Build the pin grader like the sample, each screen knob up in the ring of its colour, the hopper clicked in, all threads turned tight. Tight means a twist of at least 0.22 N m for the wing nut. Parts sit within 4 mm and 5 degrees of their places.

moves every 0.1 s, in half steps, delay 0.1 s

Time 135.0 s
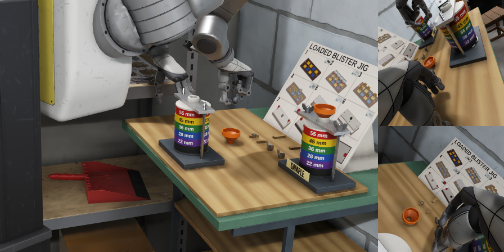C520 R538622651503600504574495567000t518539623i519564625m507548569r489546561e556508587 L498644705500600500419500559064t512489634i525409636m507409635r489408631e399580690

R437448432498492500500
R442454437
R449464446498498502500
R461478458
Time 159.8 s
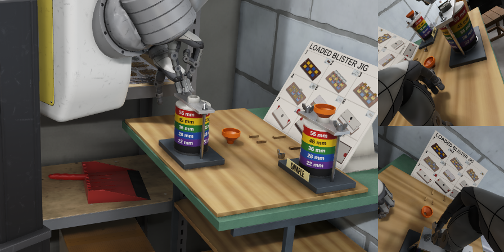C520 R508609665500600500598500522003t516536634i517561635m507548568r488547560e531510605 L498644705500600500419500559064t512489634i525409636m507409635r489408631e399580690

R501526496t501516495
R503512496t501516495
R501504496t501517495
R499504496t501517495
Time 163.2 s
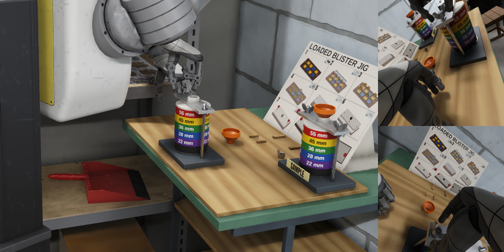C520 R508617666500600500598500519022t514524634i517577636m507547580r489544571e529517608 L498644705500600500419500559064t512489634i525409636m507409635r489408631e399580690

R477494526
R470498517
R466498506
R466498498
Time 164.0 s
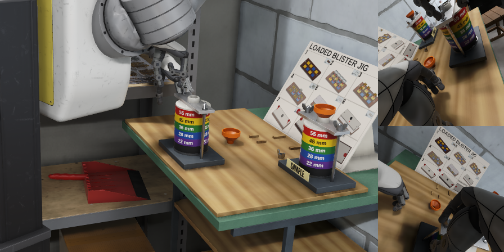C520 R499617668500600500598500520022t514524634i517577636m507547580r489544571e522518611 L498644705500600500419500559064t512489634i525409636m507409635r489408631e399580690

R533500488500490500500
R532500481500488500500
R523500472500488500500i499504500
R513498464500488500500
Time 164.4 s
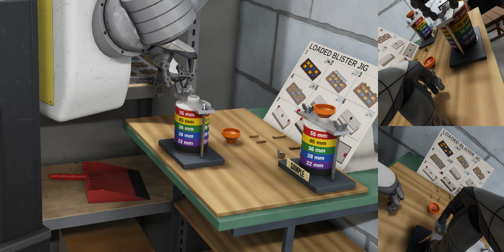C520 R505617666500600500596500529020t514524634i517574635m507547580r489544571e528516608 L498644705500600500419500559064t512489634i525409636m507409635r489408631e399580690

R501498462500488500500i498504500
R490498464500490500500
R479498472500490500500
R471498482500488502500
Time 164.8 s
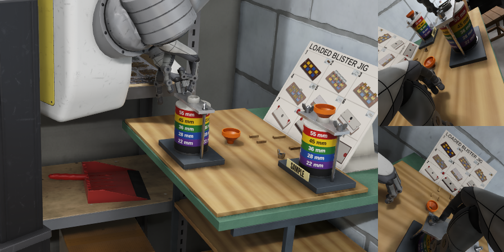C520 R504617658500600501593499538024t514524634i515581636m507547581r489544571e531511605 L498644705500600500419500559064t512489634i525409636m507409635r489408631e399580690

R469500494498488500500i500496500
R471500505498488500500i501494500
R477498514500488500500i501493500
R487498524502488500500i502492499
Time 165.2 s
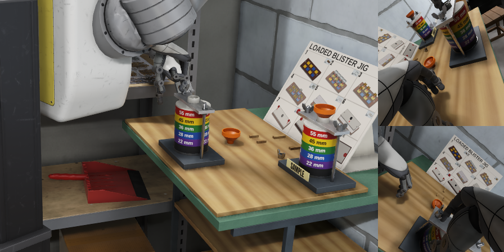C520 R499617659500600500589500546023t514524634i515580636m507547580r489544571e528512607 L498644705500600500419500559064t512489634i525409636m507409635r489408631e399580690

R499500528502488500500i502494499
R509500528500488502500i502496499
R523500520500488502500
R531500510502488500500i500503501
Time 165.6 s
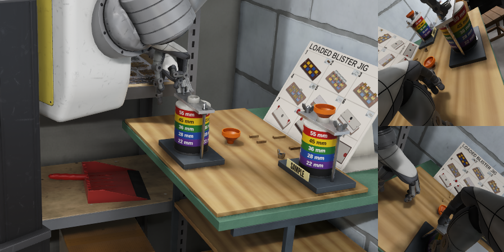C520 R500617665500600499585500553018t514524634i517571634m507547580r489544571e529513606 L498644705500600500419500559064t512489634i525409636m507409635r489408631e399580690

R533498496502488500500i499505501
R533498486500488500500i499506501
R527498476500488500500i499507501
R518500467500488500500i499506501
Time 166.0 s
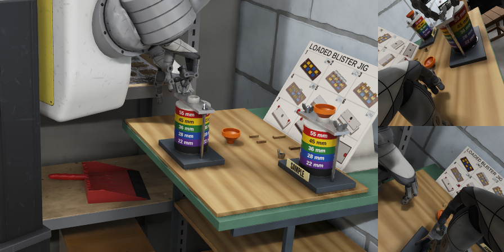C520 R506617664500600500580500560020t514524634i517573635m507547581r489544571e534511604 L498644705500600500419500559064t512489634i525409636m507409635r489408631e399580690

R509498461500488500500i498505501
R497498463500488500500
R483498469500490500500i499499500e496490499
R474500477500490500500i500496499
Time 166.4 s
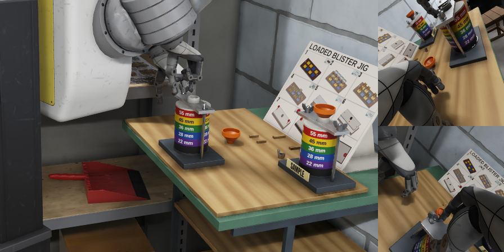C520 R507617658500600500574500567024t514524634i516583636m507547581r489544571e538508601 L498644705500600500419500559064t512489634i525409636m507409635r489408631e399580690

R470500488500488500500i500494499
R469500501500488500500i501492499
R475498512500488500500i502492499
R480498523500488502500i502493499
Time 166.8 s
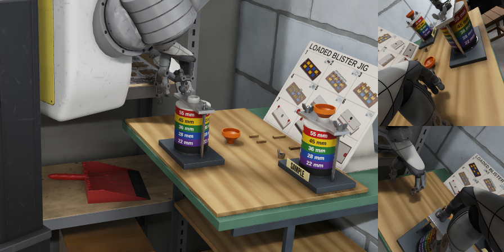C520 R501617657501600500568500574023t514524634i515579635m507547580r489544571e535507602 L498644705500600500419500559064t512489634i525409636m507409635r489408631e399580690

R491498529500486502500
R505500529500486500500i501498500
R520500522500488500500
R528500513502488500500i500503501
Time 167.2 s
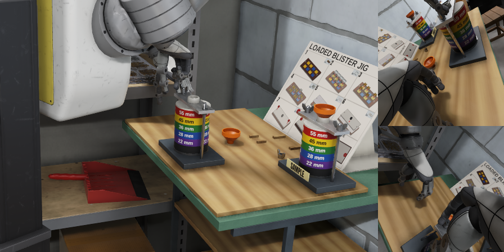C520 R501617663500600499560500580018t514524634i517571634m507547580r489544571e536509602 L498644705500600500419500559064t512489634i525409636m507409635r489408631e399580690

R534498502502488500500i500505501
R536498492500488500500i499507501
R530500479500488500500i499507501
R524500470500490500500i498506501
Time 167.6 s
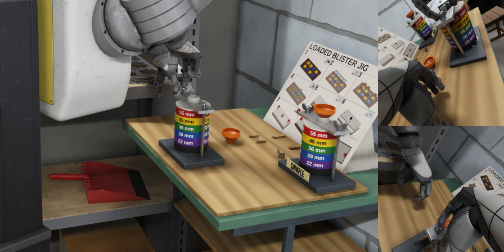C520 R507618663500600500553500585020t514524634i517575635m507547581r489544571e541508599 L498644705500600500419500559064t512489634i525409636m507409635r489408631e399580690

R513498464500490500500
R501498462500488500500
R490498468500488500500
R478500476500490500500i500495499
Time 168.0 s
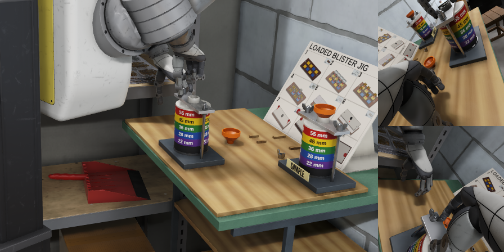C520 R508618656500600500545500589024t514524634i515583636m507547581r489544571e546506595 L498644705500600500419500559064t512489634i525409636m507409635r489408631e399580690

R472500485500490500500i500494499
R470498497500488500500i501492499
R470498509500486502500i501492499
R476498520500486502500i501494500
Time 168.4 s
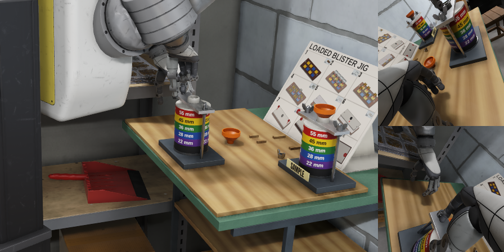C520 R504618655500600500538500592023t514524634i515579635m507547580r489544571e545506596 L498644705500600500419500559064t512489634i525409636m507409635r489408631e399580690

R487498526500488500500i501495500
R501500529500488500500i501500500e497504504
R516500525500488500500i501503500e507504497
R527500519502488500500i500505501e516502491
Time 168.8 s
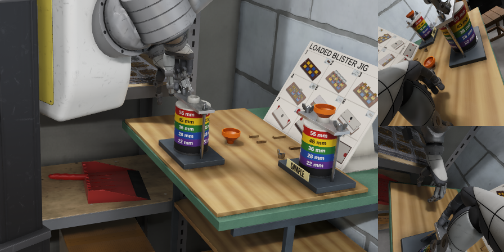C520 R503618661500600500528500596018t514524634i517570634m507547580r489544571e543506597 L498644705500600500419500559064t512489634i525409636m507409635r489408631e399580690

R533500508502488502500i499507501e523504486
R535498496500488500500i499508501e528502483
R533498484500488500500i499506501e528500481
R529498475500490500500i499505501
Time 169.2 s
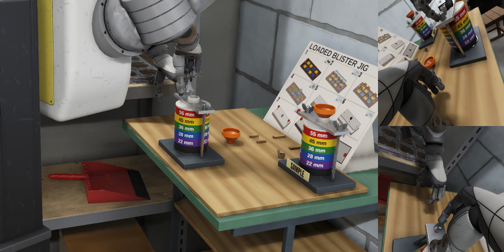C520 R509618662500600500519500598022t514524634i517578636m507547581r489544571e548506593 L498644705500600500419500559064t512489634i525409636m507409635r489408631e399580690

R518500467500490500500i499502500
R507500463500488500500i499499500
R492500464500488500500i499496499
R485500469500490500500i499494499
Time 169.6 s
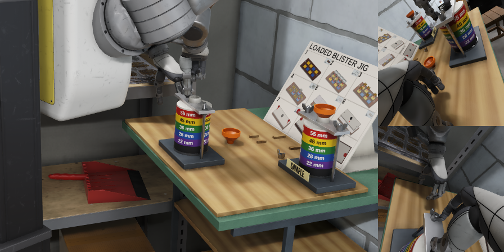C520 R511618656500600500510500599021t515529634i515585636m507547581r489544571e553505589 L498644705500600500419500559064t512489634i525409636m507409635r489408631e399580690

R477500480500488500500t499494501i501491499
R470500488500488500500t500498500i502491499
R463500503i502492499
R467500516t500501500i501494500
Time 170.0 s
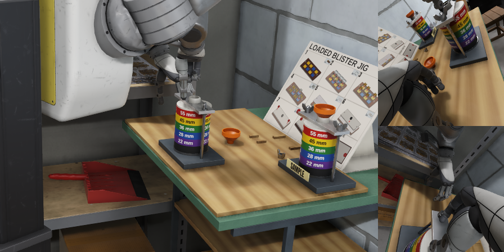C520 R506618654500600501504499600021t514524634i516576635m507547580r489544571e551505590 L498644705500600500419500559064t512489634i525409636m507409635r489408631e399580690

R479500525498498502500i501497500
R495502528i500501501
R512502525i500504501
R521500518i500506501
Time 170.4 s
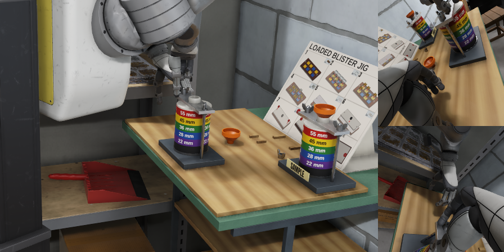C520 R504618660500600499503501600018t514524634i517570635m507547580r489544571e548505593 L498644705500600500419500559064t512489634i525409636m507409635r489408631e399580690

R521500510i500507501
R520498504i499508501
R517498497
R513498494i498505500
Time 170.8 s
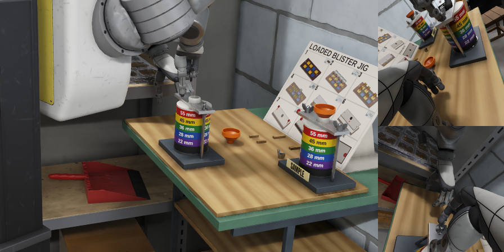C520 R507618662499600499503501600021t514525634i517576636m507547581r489544571e549505592 L498644705500600500419500559064t512489634i525409636m507409635r489408631e399580690

Ri498505500
hold
hold
Ri498501500
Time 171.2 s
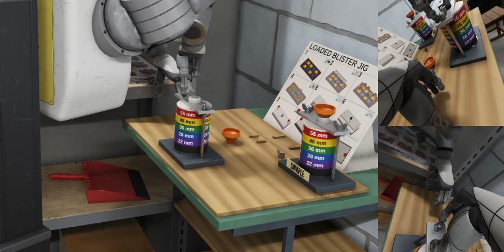C520 R508618662499600499503501600022t514525634i517579636m507547581r489544571e549505592 L498644705500600500419500559064t512489634i525409636m507409635r489408631e399580690

R503498496t501503500i499500500
R501500504t501506500i500495500
R500500510i500491500
R500500510t501505500i500489500e486502512
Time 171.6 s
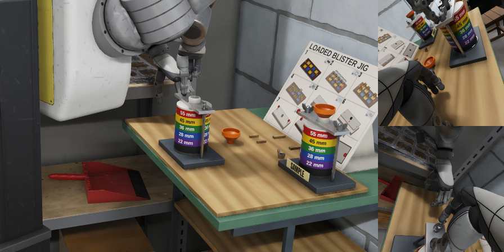C520 R508618664500600499503501600015t515529634i517575636m507547581r489544571e548506593 L498644705500600500419500559064t512489634i525409636m507409635r489408631e399580690

R499500506t501504500i500494500
Rt501504500i500495500
R501500496502504500500t500506498i501492498m500500499
R501498496502522500500t502519494i503480493m500500497r500500497
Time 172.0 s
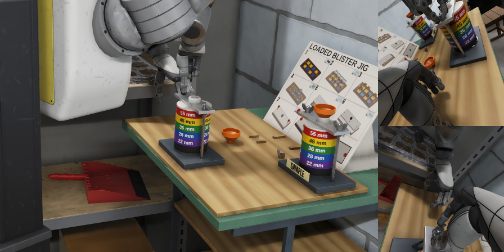C520 R508619665500600500504500600010t515532635i517569636m507547581r489544571e547505594 L498644705500600500419500559064t512489634i525409636m507409635r489408631e399580690

R501498496500540500500t502522493i504477492m500500496
R499498496500550500500t501520493i503479492r500500497
R499498496500552498500t501517494i502483494m500500497r500500497e467508525
R497498495500550498500t501512496i501489496m500500497r500500497
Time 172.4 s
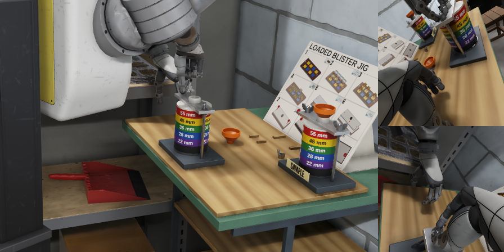C520 R509619665500600500537500593003t516536633i517563635m507547576r489544568e543507597 L498644705500600500419500559064t512489634i525409636m507409635r489408631e399580690

R499498496500550500500t501512496m500500497r500500497
R499498496500552500500t501511497m500500497r500501497
R499498496498552500500t500510497i501490497m500500497r500501497 L501498496
R499500496498552500500t501510497i501491497m500500497r500501497
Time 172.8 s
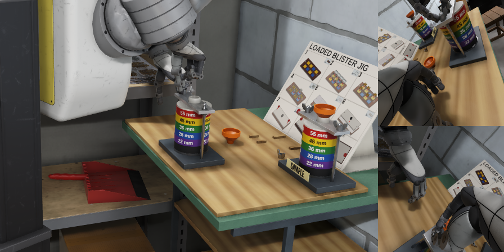C520 R509619665500600500569500572004t516535634i518563635m507548572r489545564e537509601 L498644705500600500419500559064t512489634i525409636m507409635r489408631e399580690

R499500496500552500500t501510497m500500497r500501497
R499498496500550498500t501509498i501493498m500500497
R499498496500552500500t500507498i500494498m500501497r500501498
R498500498500552500500t500507498r500501499
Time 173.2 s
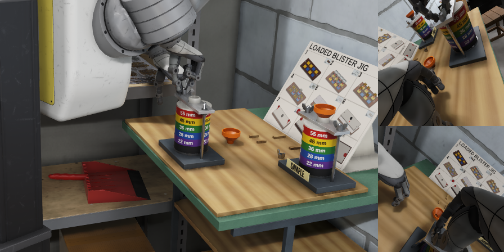C520 R509619665500600500591500541005t516535634i518563635m507548569r489546561e531513606 L498644705500600500419500559064t512489634i525409636m507409635r489408631e399580690

R498500498500552500500t500506499i499495499m500501500
R498500498500552500500t500506499i499497499m500500501r500500501
R498500498500550500500t501507498i500496498
R498500498500532500500t500506499i499497499m500499502r500499502
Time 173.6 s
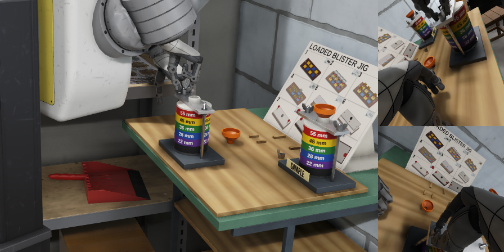C520 R509618665500600500600500506006t516533634i518563635m507548569r489546561e527518609 L498644705500600500419500559064t512489634i525409636m507409635r489408631e399580690

Ri499499500m500499502r500499502
Rt501508498i499495499m500499503r500499502
R498500498t501510498i500494498m499500500r500500501
R498500498500500500500t501508498i500495498m500501499r500501499
R498498498500486500500t500505499i499498499m500500501r500500501e500494498
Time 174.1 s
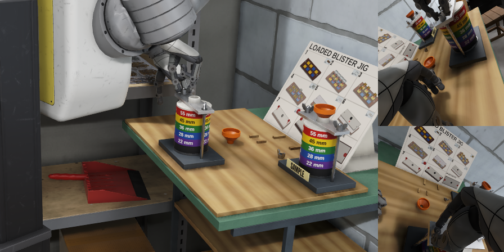C520 R508618665500600500600500502005t516534634i519563635m507548571r489545563e527518609 L498644705500600500419500559064t512489634i525409636m507409635r489408631e399580690

R500494498500472500500t500499499i499505500m500499506r500499505
R500490498500470500500t499495500i498508501m500500507r500499506
R500482498500476500500t499494500i498509500m500500505r500499506
R501472496500486500500t499495500i498506500m500501503r500499504
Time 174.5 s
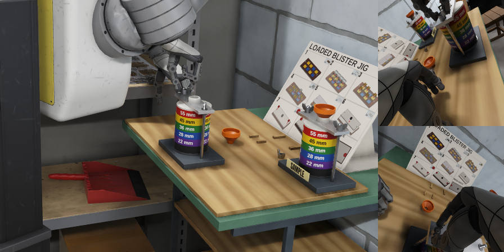C520 R508617665500600500598500520011t515531634i518569636m507547576r489545568e528514607 L498644705500600500419500559064t512489634i525409636m507409635r489408631e399580690

R505462495t500498500i499502500m500500502r500499503 L503498496
R524456492500494500500m500500502 L514496488
R547460490500490500500 L531494477
R574486485500486500500m500500502 L549490466
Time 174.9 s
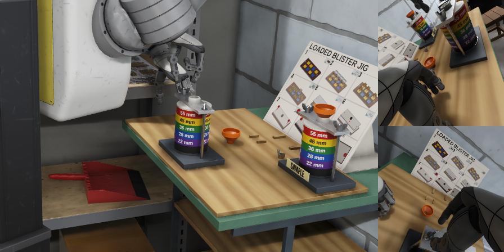C520 R510611664500600500597500526016t515528634i516573636m507547579r489543571e531509604 L499644704500600500419500559064t512489634i525409636m507409635r489408631e400580690

R591514482500484500500 L562490458
R595536481500480500500 L574490450
R593546482500478500500 L583486446
R587550481502478500500e558524470 L585486444e578504494
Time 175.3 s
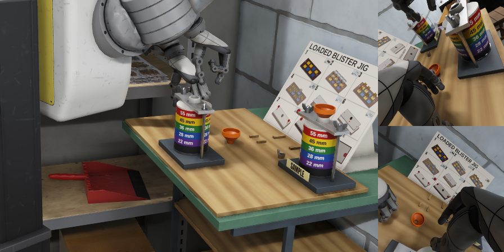C520 R528612661500600500592500538016t515528634i516573636m507547580r489543571e544508596 L512643696500600500419500559064t512489634i525409636m507409635r489408631e410582690

R587550481502476500500 L586488442e581502490
R587550481500476500500 L584490442
R589550482500478500500 L581492444
R588552484502478500500 L572500452
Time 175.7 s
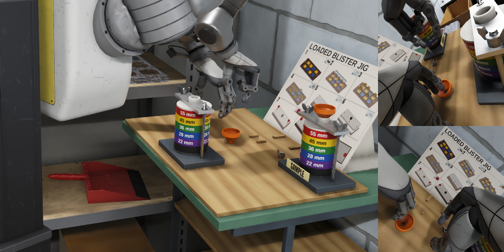C520 R550625658500600499583501556016t515528634i516573636m507547580r489543571e560515587 L533640683500600500419500559064t512489634i525409636m507409635r489408631e430584687

R586554483502480500500 L555508463
R582554482502482498500 L533514475
R576552483502484498500 L515518486
R561548487 L503514496
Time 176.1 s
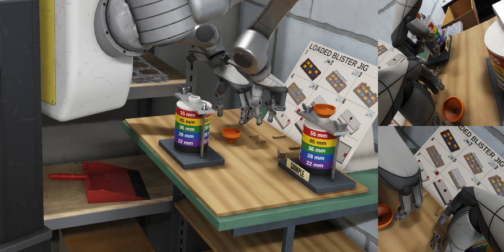C520 R569638654500600500574500568016t515528634i516573636m507547580r489543571e569524580 L544643676500600500419500559064t512489634i525409636m507409635r489408631e438586683

R547544490 L498504498
R527536495
R511528496
R502514498
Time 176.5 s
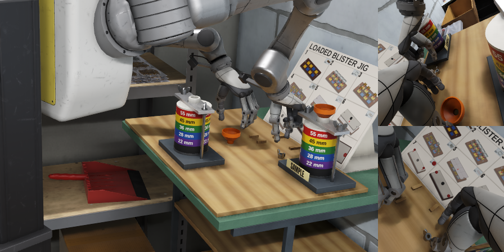C520 R578647653500600500572500569016t515528634i516573636m507547580r489543571e571531579 L544644676500600500419500559064t512489634i525409636m507409635r489408631e438586683

R498502498500498500500
hold
R498498498
R498500500i500499500 L498500498
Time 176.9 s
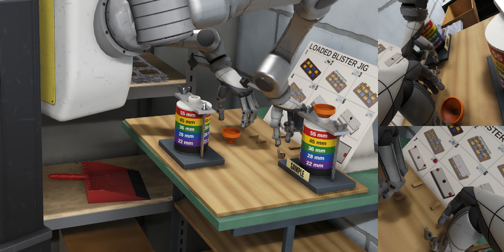C520 R578648653500600500572500570016t515528634i516573636m507547580r489543571e572532579 L544644676500600500419500559064t512489634i525409636m507409635r489408631e438586683

R498512500t500501500 L496510497
R500524500e491524515 L496520497
R500532500 L496528497
R500532500 L498530498
